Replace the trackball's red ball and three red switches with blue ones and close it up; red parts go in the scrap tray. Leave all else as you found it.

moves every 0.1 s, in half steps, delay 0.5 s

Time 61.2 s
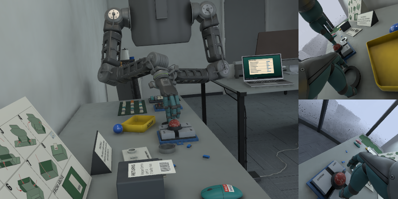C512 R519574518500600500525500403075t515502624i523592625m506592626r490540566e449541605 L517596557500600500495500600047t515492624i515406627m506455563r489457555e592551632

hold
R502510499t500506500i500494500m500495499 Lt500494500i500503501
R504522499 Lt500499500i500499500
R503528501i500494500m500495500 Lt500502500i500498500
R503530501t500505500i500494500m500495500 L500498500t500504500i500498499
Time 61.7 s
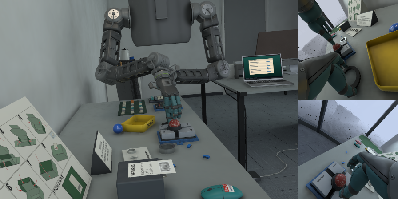C512 R520574518500600500525500403075t515502624i523592625m506592626r490540566e447540602 L517596557500600500495500600047t515492624i515406627m506455563r489457555e592551632

R500528500t500505500i500494500m500495500 L500484500
R500526500t500505500i500495500m500495500 L504468499
R500522500t500505500i500495500m500495500 L526454502t500507500i500496499m500501503r500501502
R502516499t500504500i500495500m500495500 L552450506t500508500m500500506r500501505
R503510501t500504500i500495500m500495500 L580454509t500507500i500497499m500501507
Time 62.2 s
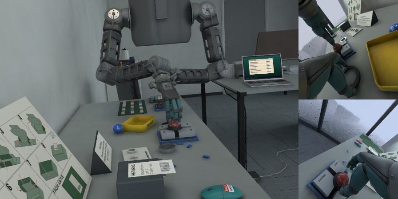C512 R520579517500600500525500403064t515507624i523585625m506587625r490540566e448540603 L517596557500600500495500600049t515494624i515404627m506455563r489457555e592551632

Rt500504500i500496500m500495500 L593462510i500497499m500500506r501501505e578484520
Rt500504500i500496500m500495500 L600466510m500500505r501501505e586478524
Rt500499500i500501500m500495500 L603464510r500501505e586472527
Rt500502500i500499500m500499500 L603464513m500500502r500501504e585468530
Rt501508499i500497499m500499499r500500499 L602464511m500500501e585460530
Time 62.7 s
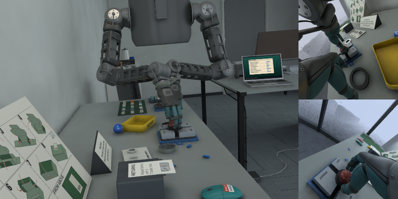C512 R520584517500600500525500403049t515514624i523577625m506579625r490540566e448541604 L524586557499600500495500600057t515503625i515405627m506456567r489458559e597550633

Rm500499499r500500497 L600466510m500500501
Rt501508499i500496500m500497499 L599466511
Rr500500497 L594468511
R500500500m500497500r500501498 L586470510
R500490500t500507500i500497500m500496500r500501498 L564476505
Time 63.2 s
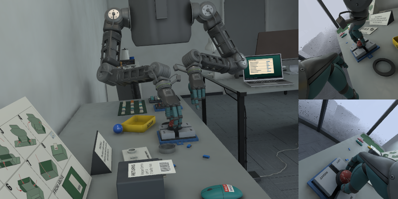C512 R521584517500600500525500403045t515515624i523575625m506575625r490540566e449541605 L551577559499600500495500600058t515504625i516407627m506456573r490459566e619544640

R498476501t500508499i500496499r500501498 L541486504
R495458503501502502500t500508499i499494499m500494499r500501498e491492489 L520494501
R488450511503504501500t501510499i499493499m500494499r500501498 L508498502
R473458535507508500500t501511498m500493498r500501498 L503498501
R454478560511510502500t501513498i499493499m500493498r500501497
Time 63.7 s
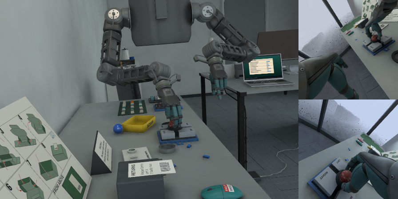C512 R521584517500600500525500403040t515519624i524574625m506574625r490541562e448541605 L575568562499600500495500600058t515504625i516407627m506456574r490460566e639531648

R441492578515514504500t501514497i499493499
R436498581517516503500
R435500582517516503500
R435500582517516503500
R433500583517516503500
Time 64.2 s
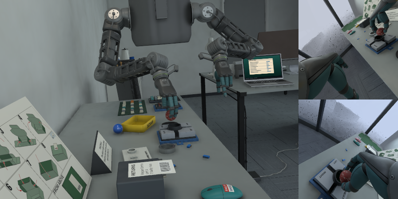C512 R517575523500600503521503402038t515520624i524572625m506572625r490542559e445541604 L579567562499600500495500600058t515504625i516407627m506456574r490460566e644526650

R435502582517516500500e445498554
R435508582517516500500
R439518577516514502500
R456540556513510501500
R473558532507506500500
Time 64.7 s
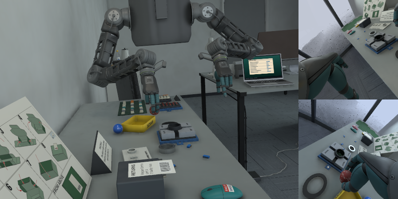C512 R501574545499599517507517402037t515520624i523572626m506572625r490543557e433544617 L579567562499600500495500600058t515504625i516407627m506456574r490460566e644526650

R489560512
R498552504
R500538500
R500528500
R500514500
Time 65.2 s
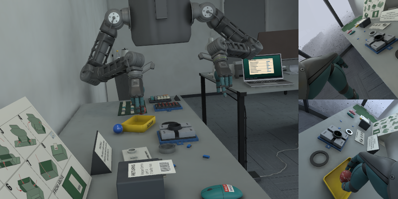C512 R487580564502596529496529404037t515520624i523572626m506572625r490543557e421543632 L579567562499600500495500600058t515504625i516406627m506456574r490460566e644526650

hold
hold
hold
R500500500t500507499i500496499m500496499 L489504491t500489500i500503498
Rt500499500i500499500m500499500 L474508479
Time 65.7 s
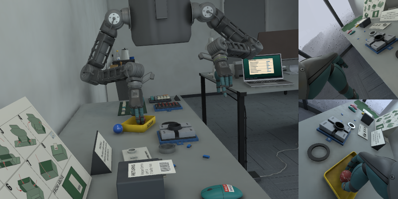C512 R486591565502596530495530405037t515520624i523572626m506572625r490543557e420544637 L579567562500600500495500600058t515504625i516406627m506456574r490460566e644526650

Rt500498500i500502500m500502500 L454514464t500489499
R499498498t500496500i500505500m500505500 L439520452t500491499i500508499
R499482498t500491500i500512500m500511500r500499502 L425524442t500499500i500503500e429550434
R501466494500496500500m500510500r500499505 L420524438t500494500i500509500m500500498r500500498
R509458477500478500500t500495500i500506500m500506500r500499505 L418524435t500500501i500501500m501500500r500501500
R520462458498456501500r500499506 L418526435t500494500i500506500m500500499r500500499
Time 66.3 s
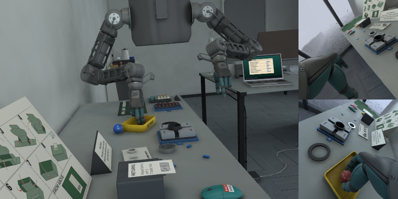C512 R486591565502596529495529405039t515519624i524572626m506572625r490543557e420544637 L577568560500600500495500600048t515496625i516410626m506456574r490460566e641529648

R526470439497436499500r500499505 L418526435t500499500i500502500m500500501r500500501
R531480431499426498500 L419524436t500497500i500505500
R530486429499424498500 L424522440t500501500i499500500
R532486430499424498500 L431522448
R532486430498422497500 L450516461
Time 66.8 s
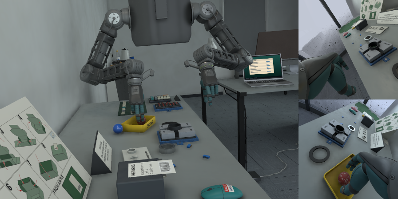C512 R487585563500596529501529404059t515510624i524584626m506583625r490542561e420543634 L558574546500600500495500600036t515488624i516417625m506456573r490460565e622541632

R531486431498424497500 L468510473
R529486435498428497500 L486506486
R526488442498434497500 L494504494
R520492455498448497500
R513494472499466498500
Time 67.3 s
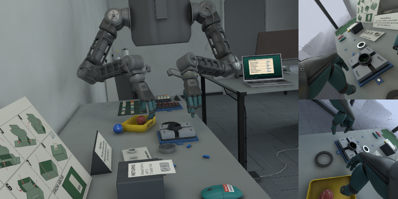C512 R493580546483596523558528423059t515510624i524584626m506583625r490541566e422538614 L537580530500600500495500600034t515487625i515420625m506456574r490460566e601544618

R506498487500482500500
R502500496500492500500
R501500497
hold
hold
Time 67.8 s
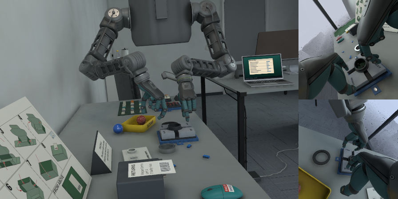C512 R500577529477597508592525469059t515510624i524584626m506583625r490541566e430530597 L532582526500600500495500600034t515487625i515419625m506456574r490460566e596543615

hold
hold
Rt505503501i500503500m500501500
Rt529517499i501519497m500512502r500499507
Rt551541487i502535491m500534499r499508534
